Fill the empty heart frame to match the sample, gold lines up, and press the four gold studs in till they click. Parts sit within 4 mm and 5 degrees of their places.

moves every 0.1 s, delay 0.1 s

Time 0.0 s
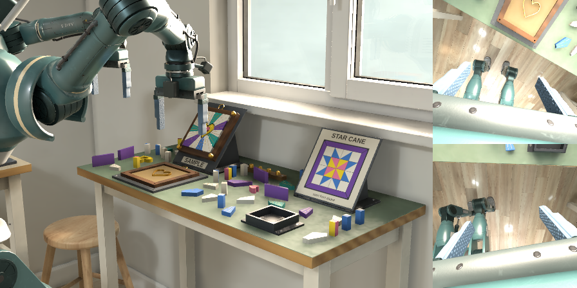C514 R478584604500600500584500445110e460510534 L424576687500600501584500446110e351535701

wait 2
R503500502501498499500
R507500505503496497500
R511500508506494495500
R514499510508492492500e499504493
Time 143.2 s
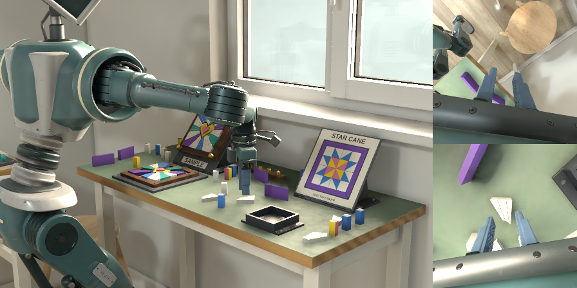C514 R518638648500600500514500401035e505564577 L377610774500600500518500598027e304558754

R500509500
hold
R500502500
R500501500500500500496
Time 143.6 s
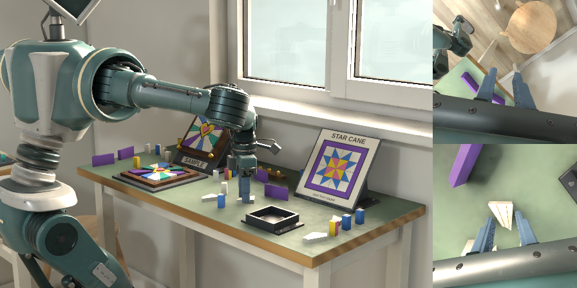C514 R518643648500600500514500401035e505565578 L377610774500600500518500598027e304558754

hold
R500499500500500500496
R500499500500500500496
R500500500500500500496
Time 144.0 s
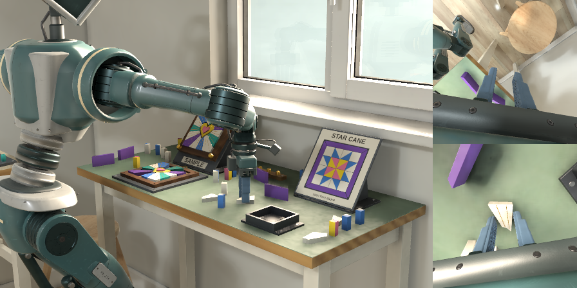C514 R518643648500600499514500401029e505565578 L377610774500600500518500598027e304558754

R500500500500500500496
hold
R500500500500500500496
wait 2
R500493500
R499485501
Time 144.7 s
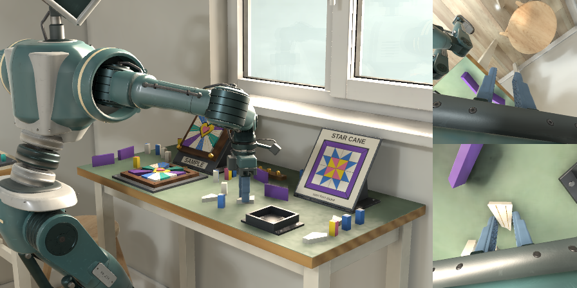C514 R518643648500600500514500401026e505565578 L377610774500600500518500598027e304558754

R497477503500499500500
R493472506500498499500
R483475515500494499500
R472482525500490499500e511496519
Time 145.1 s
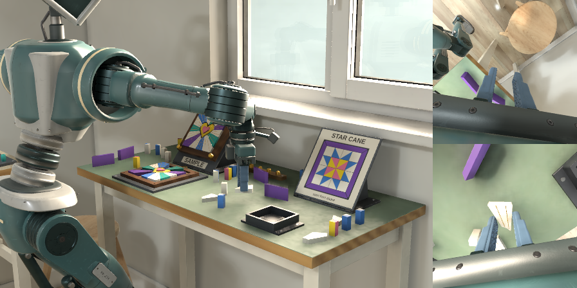C514 R517635649500600500515500401026e505564577 L377610774500600500518500598027e304558754

R463491536500486499500e516501532
R458497544501484499500e519505545 Le500499501
R457501548501483499500
R459500550501482499500
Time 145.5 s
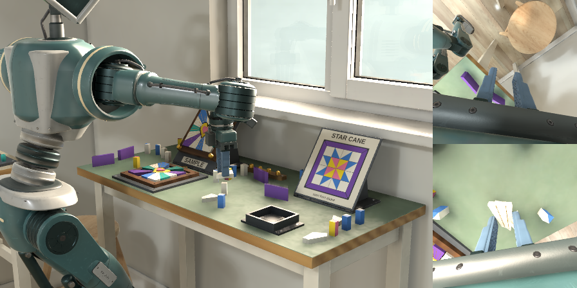C514 R501629664502600500534500406026e511564591 L377610774500600500518500598027e304557754

R461499551501482499500
R462500552502483499500
R462500553502483500500
R462500553502483500500
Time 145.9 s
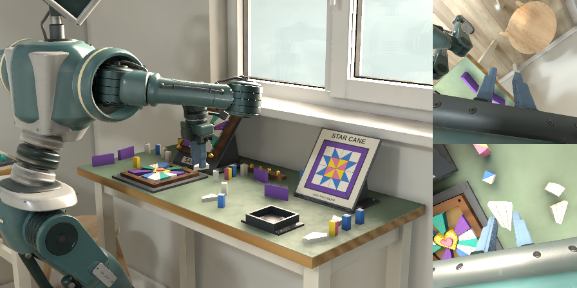C514 R484629687504600502558500418026e516568619 L377610774500600500518500598027e304558754

R462500551502483499500
R463501549502483499500e481500558
R469507541501486499500
R477513531501490500500
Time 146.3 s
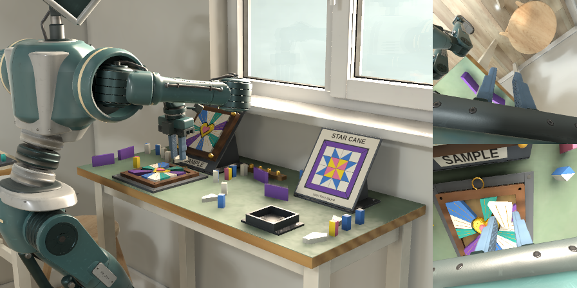C514 R468629709504600505577500436026e510569646 L377610774500600500518500598027e304558754

R488516517501494500500
R495514507
R499508502
hold
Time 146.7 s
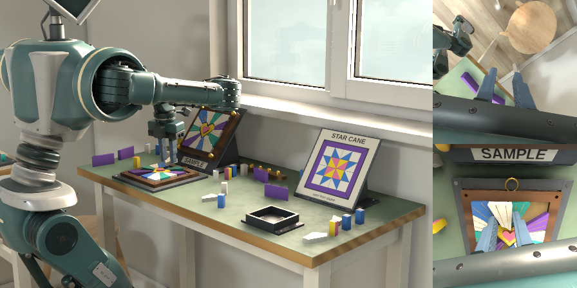C514 R461635718504600506583500444026e505572656 L377610774500600500518500598027e304558754

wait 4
R500500499
hold
hold
hold
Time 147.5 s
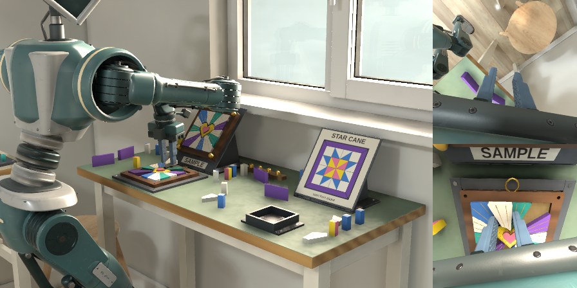C514 R461636718504600506583500444026e505572656 L377610774500600500518500598027e304558754

R500501500
R499502500
R499502500499500500500
R499503500
R499505500500500499500
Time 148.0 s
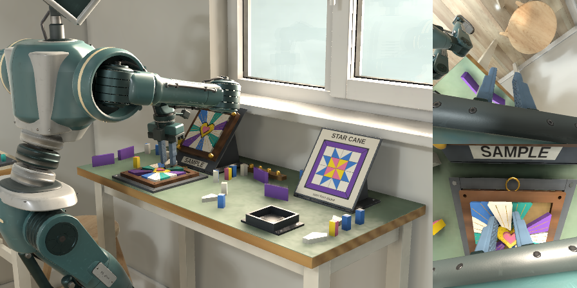C514 R461636718504600506583500444026e504573656 L377610774500600500518500598027e304558754

R499506500501500499500
R499504499
R500502498
R500501497
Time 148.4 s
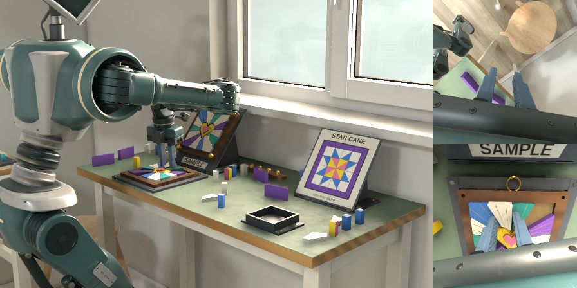C514 R461638718505600506583500444026e504574656 L377610774500600500518500598027e304558754

R499500498
R499500499498500502500
R499501500496500503500
R500501500495500503500
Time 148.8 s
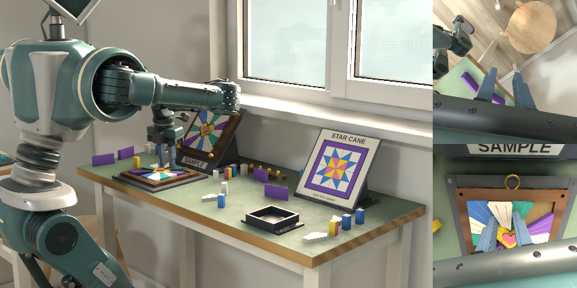C514 R461639717504600505583500444026e504574656 L377610774500600500518500598027e304558754

R500501500496500502500
hold
hold
R499500500500500500510
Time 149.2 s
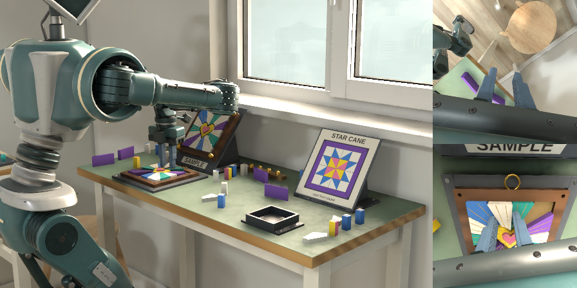C514 R461639717500600500583500444026e504574657 L377610774500600500518500598027e304558754

R499500500500500500505
hold
hold
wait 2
R502495499
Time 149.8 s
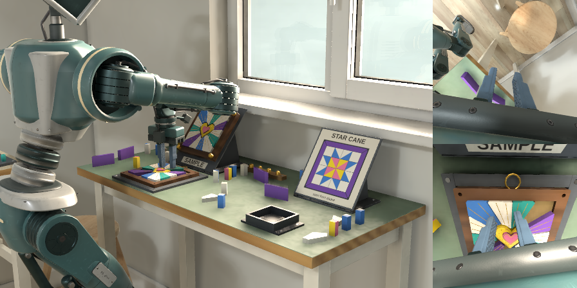C514 R460639717500600500583500444031e503574657 L377610774500600500518500598027e304558754

R504488495500501500500
R509483484500503500500
R514483472500505500500
R521488460500507500500
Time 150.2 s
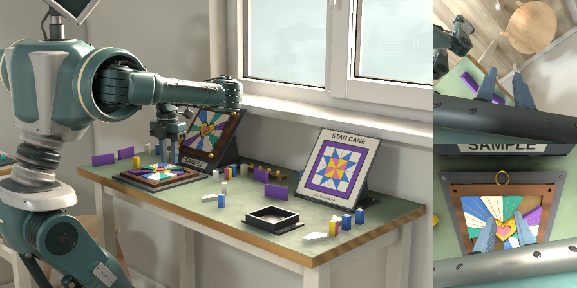C514 R463634712500600500581500441031e506572654 L377610774500600500518500598027e304558754

R526494451500509500500
R527499446499510501500
R528500445499510501500
R528500445499510500500
